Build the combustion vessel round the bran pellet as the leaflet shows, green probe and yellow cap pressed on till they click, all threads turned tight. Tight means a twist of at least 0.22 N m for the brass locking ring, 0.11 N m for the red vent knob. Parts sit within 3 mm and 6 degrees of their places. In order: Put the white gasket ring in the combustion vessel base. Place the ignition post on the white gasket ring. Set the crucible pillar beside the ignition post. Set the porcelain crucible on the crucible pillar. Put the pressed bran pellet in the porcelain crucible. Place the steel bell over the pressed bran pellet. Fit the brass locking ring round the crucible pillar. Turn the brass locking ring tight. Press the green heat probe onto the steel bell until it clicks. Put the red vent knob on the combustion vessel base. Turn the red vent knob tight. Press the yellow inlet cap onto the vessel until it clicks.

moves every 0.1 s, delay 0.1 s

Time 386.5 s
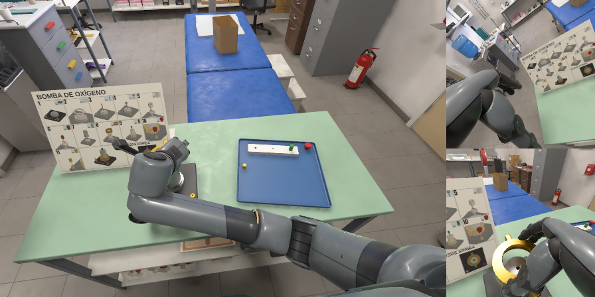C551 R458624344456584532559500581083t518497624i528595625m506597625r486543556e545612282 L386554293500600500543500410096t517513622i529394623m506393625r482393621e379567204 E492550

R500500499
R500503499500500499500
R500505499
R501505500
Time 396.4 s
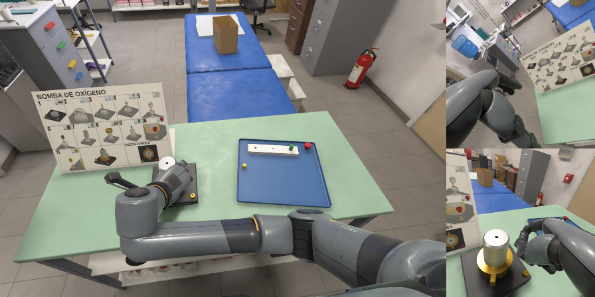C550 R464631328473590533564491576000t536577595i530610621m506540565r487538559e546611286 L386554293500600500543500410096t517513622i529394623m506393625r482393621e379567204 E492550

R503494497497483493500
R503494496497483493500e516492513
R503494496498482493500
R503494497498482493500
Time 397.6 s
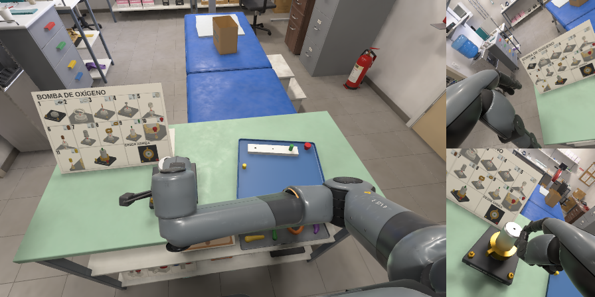C550 R468626322489599506486493599000t536577595i530610621m506540565r487538559e565600299 L386554293500600500543500410096t517513622i529394623m506393625r482393621e379567204 E492550

R501500497498483493500
R501501497498484494500
R503506496498487495500e508491506
R504512495498491496500
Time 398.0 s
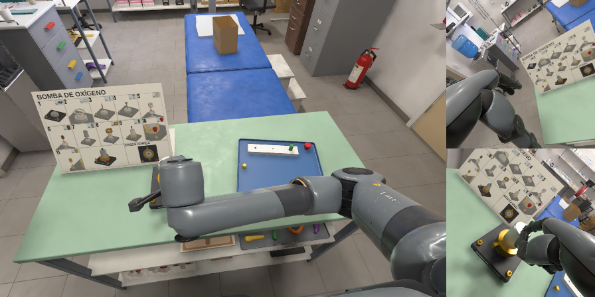C550 R469626320498600501461498592000t536577595i530610621m506540565r487538559e569596302 L386554293500600500543500410096t517513622i529394623m506393625r482393621e379567204 E492550

R503521496
R503530497500499500500
R501533499
R500531499
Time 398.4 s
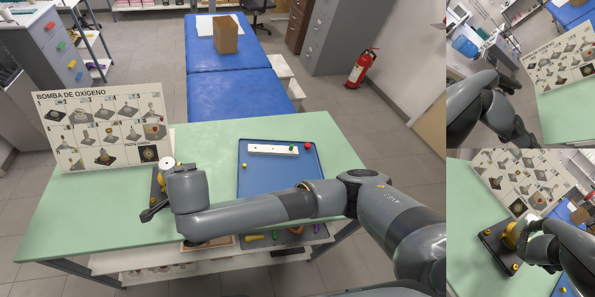C550 R470636319500600500456500590000t536577595i530610621m506540565r487538559e571596301 L386554293500600500543500410096t517513622i529394623m506393625r482393621e379567205 E492550

R500524500
R501517500e502502498
R501508500
R500502500
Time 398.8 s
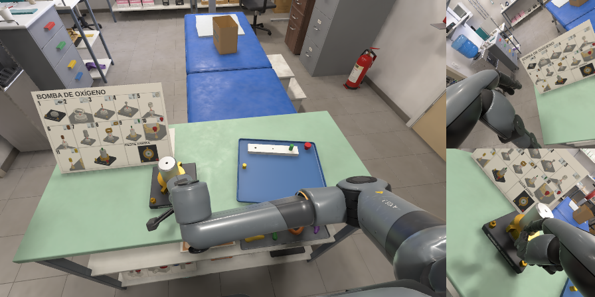C550 R470645319500600500456500590000t536577595i530610621m506540565r487538559e572599298 L386554293500600500543500410096t517513622i529394623m506393625r482393621e379567205 E492550

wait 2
R499504499
R499508498500501500500
R499512499
R499514500
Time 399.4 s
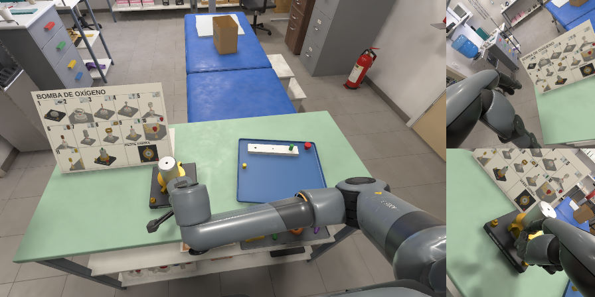C550 R470647318500600500456500590000t536577595i530610621m506540565r487538559e572599298 L386554293500600500543500410096t517513622i529394623m506393625r482393621e378567205 E492550

R497514499500501500500
R494512498500502500500
R487507498500504500500
R481502499500507500500
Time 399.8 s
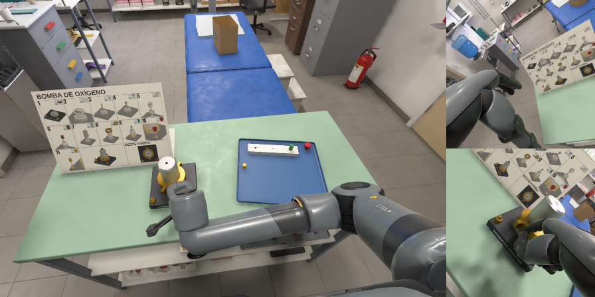C550 R468653318500600500458500591000t536577595i530610621m506540565r487538559e570602296 L386554293500600500543500410096t517513622i529394623m506393625r482393621e378567205 E492550

R478499501500508500500e473504500
R478499503500507500500e473502501
R480500506500507500500e474502500
R482500507500507501500e477501499
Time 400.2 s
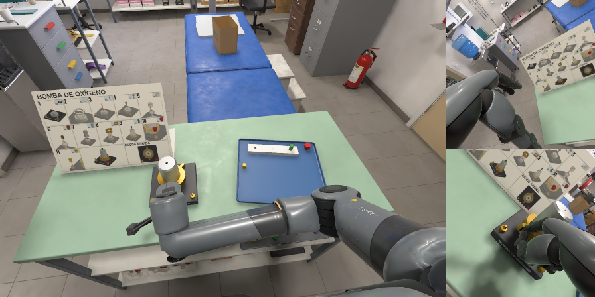C550 R459654318501600500468500595000t536577595i529609621m506540565r487538559e559604296 L386554293500600500543500410096t517513622i529394623m506393625r482393621e379567205 E492550

R489500505i500501500
R496500502500501500500
hold
R501499500i500501499
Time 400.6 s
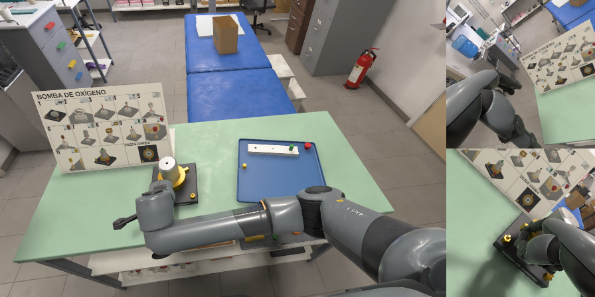C550 R454654320500600499474501597000t536577595i529610621m506540565r487538559e552604295 L386554293500600500543500410096t517513622i529394623m506393625r482393621e379567205 E492550

R504498499500499500500
R518493495501493500500
R535488492501487500500
R544485497500485500500
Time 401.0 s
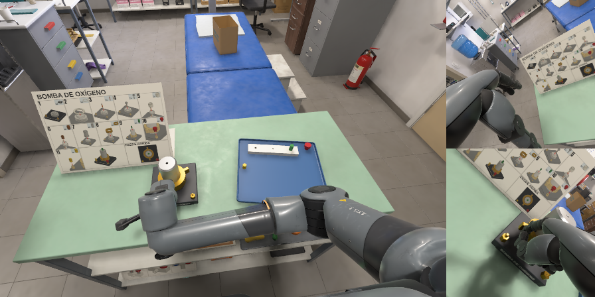C550 R458653319500600500470500595000t536577595i530610620m506540565r487538559e557604296 L387554293500600500543500410096t517513622i529394623m506393625r482393621e379567204 E492550

R546485506499485500500e557479506
R542490518499484500500i500499501e553472506
R535497529499484500500e544470504
R526500538500484500500e531470506
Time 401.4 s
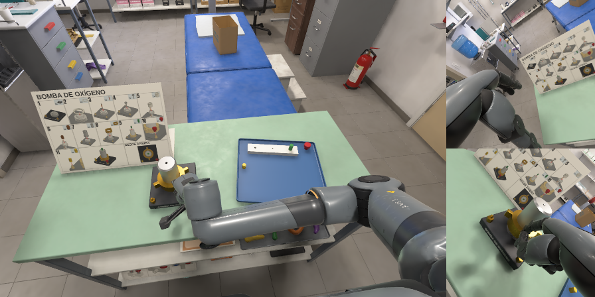C550 R476647322500600500449500586000t536577595i530611620m506540565r487538559e580596298 L386554293500600500543500410096t517513622i529394623m506393625r482393621e378567205 E492550

R517499543500484500500
R506499544500484500500
R495499543500485500500
R487499536500487500500
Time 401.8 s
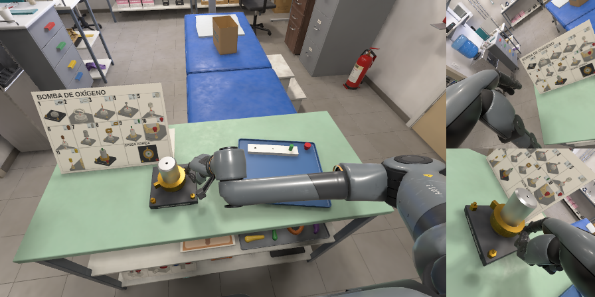C550 R484647340500600500429500571000t536577595i529610621m506540565r487538559e588584302 L386554293500600500543500410096t517513622i529394623m506393625r482393621e378567205 E492550

R484500526500489500500
R490508513500494500500
R498515503
R503516497500501501500
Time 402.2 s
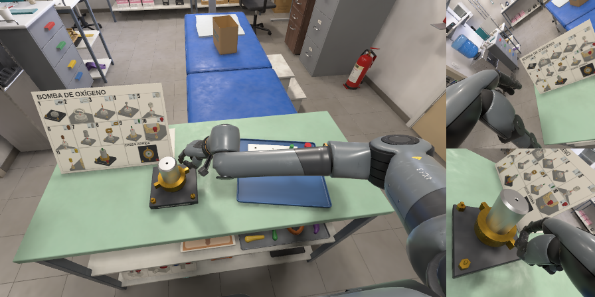C551 R479648351501600500419501559000t536577595i529610621m506540565r487538559e582579308 L387554293500600500543500410096t517513622i529394623m506393625r482393621e379567204 E492550

R505513495500502501500
R509508489500506500500
R512503482500509500500e514509488
R512501476500510500500e515509487
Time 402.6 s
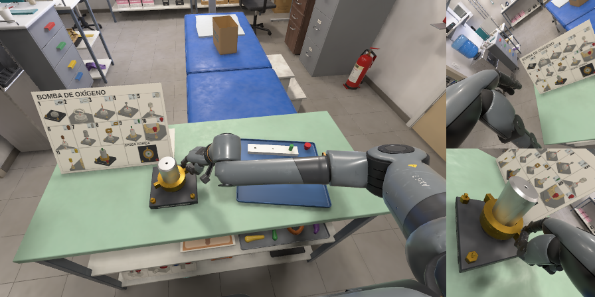C551 R480654349500600500421500562000t536577595i529610621m506540565r487538559e583584305 L386554293500600500543500410096t517513622i529394623m506393625r482393621e378567204 E492550

R509501473500509500500
R504501472500509500500i500499500
R499501472500510500500
R494500472500510499500
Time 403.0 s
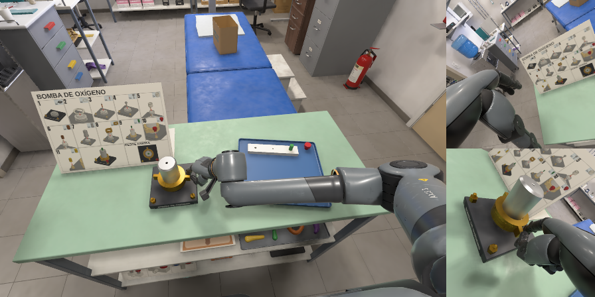C550 R484654338499600500431500573000t536577595i530611621m506540565r487538559e588588299 L386554293500600500543500410096t517513622i529394623m506393625r482393621e378567205 E492550

R490500473500510499500
R485501474500509500500
R482501476500509500500
R479501479500509499500e475516497
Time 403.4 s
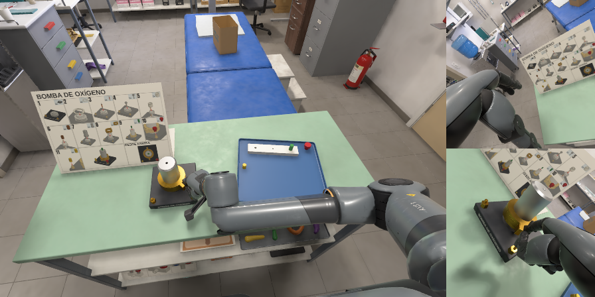C550 R480654326499600500443500582000t536577595i530610620m506540565r487538559e585596295 L386554293500600500543500410096t517513622i529394623m506393625r482393621e378567205 E492550

R476501483500509500500e471514499
R473500488500509500500
R472500491500509500500
R471500496500510500500i500499500
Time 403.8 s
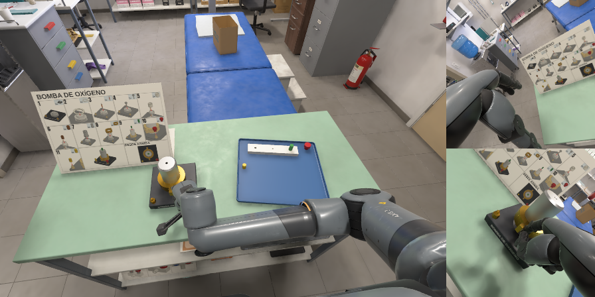C550 R470654319500600500456500590000t536577595i530610620m506540565r487538559e572603293 L386554293500600500543500410096t517513622i529394623m506393625r482393621e378567205 E492550

R472500501500510500500
R473500506500509500500
R476500508500508500500e469499502
R486499506500505500500
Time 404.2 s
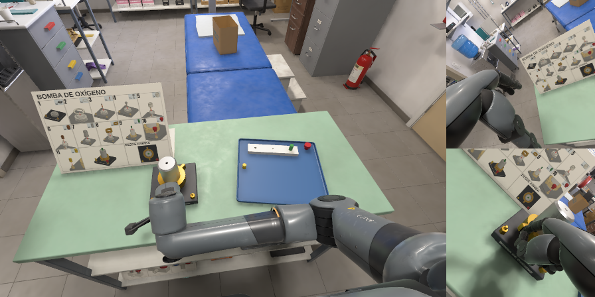C550 R458654319500600500470500595000t536577595i529608621m506540565r487538559e557607292 L386554293500600500543500410096t517513622i529394623m506393625r482393621e378567205 E492550

hold
R500500500
Ri500501500
R503499499500499500500i500502500
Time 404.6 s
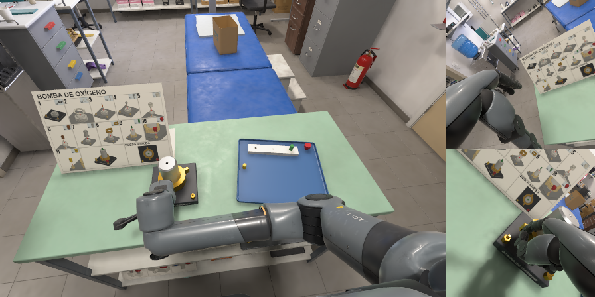C550 R455654320500600500474500597000t536577595i529608621m506540565r487538559e552607292 L387554293500600500543500410096t517513622i529394623m506393625r482393621e379567204 E492550

R518493495500493500500
R534487492500487500500
R544485497500485500500
R546485507500484500500e556480506
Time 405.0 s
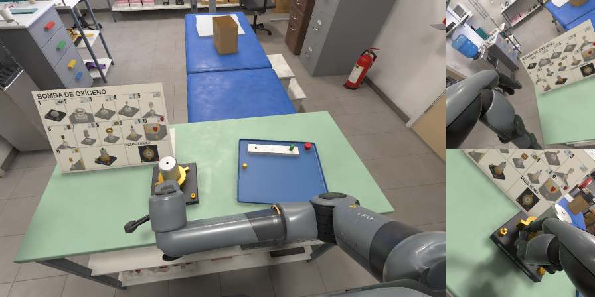C550 R462651318500600500465500594000t536577595i530610621m506540565r487538559e563606293 L387555293501600500543500410096t517513622i529394623m506393625r482393621e379567204 E492550

R543491519500484500500e553473507
R536497529500484500500
R526499538500484500500
R517499543500484499500
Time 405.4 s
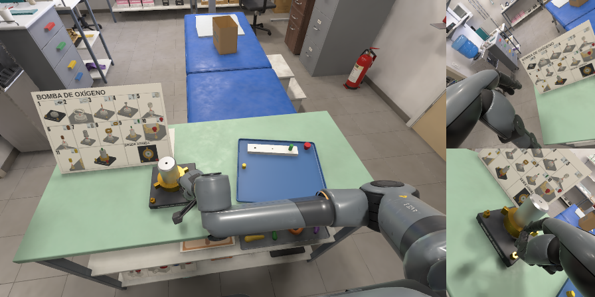C550 R480647326500600500443499582000t536577595i530610621m506540565r487538559e584596295 L386554293500600500543500410096t517513622i529394623m506393625r482393621e378567205 E492550

R506499544500485500500
R496499543499485500500
R487499535500487500500
R484500526500489500500e482486518
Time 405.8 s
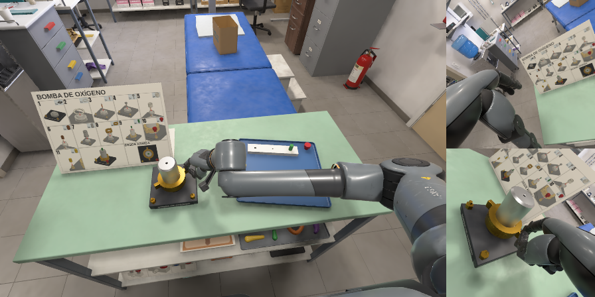C550 R483647344500600500425500567000t536577595i530610621m506540565r487538559e587585302 L386554293500600500543500410096t517513622i529394623m506393625r482393621e378567205 E492550

R490508513500494500500e487494510
R497515503
R502516498
R505513494500502501500
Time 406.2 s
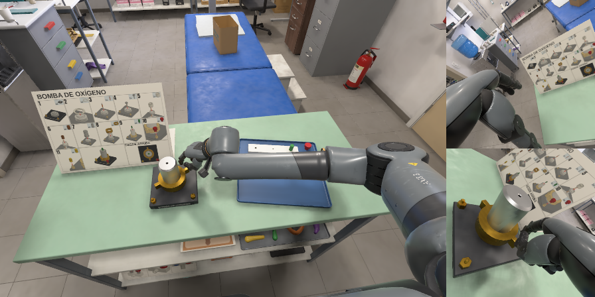C551 R479651351501600500419501559000t536577595i530610621m506540565r487538559e581583307 L387554293500600500543500410096t517513622i529394623m506393625r482393621e379567204 E492550

R510508488500506500500
R513503482500509500500
R511501477500510500500i500499500
R509501473500510500500
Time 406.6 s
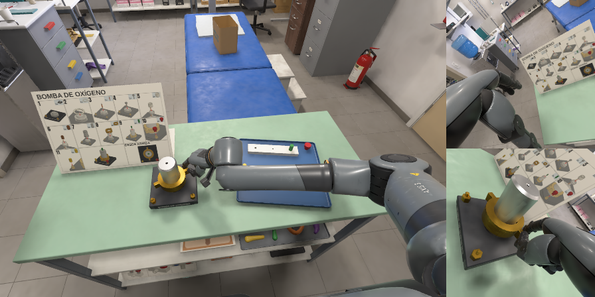C551 R482654346500600500424500565000t536577595i530611620m506540565r487538559e585587302 L386554293500600500543500410096t517513622i529394623m506393625r482393621e379567204 E492550

R504501471500509500500
R500501472500509500500i500498501
R494501472500510500500
R490501473500510499500e491516492
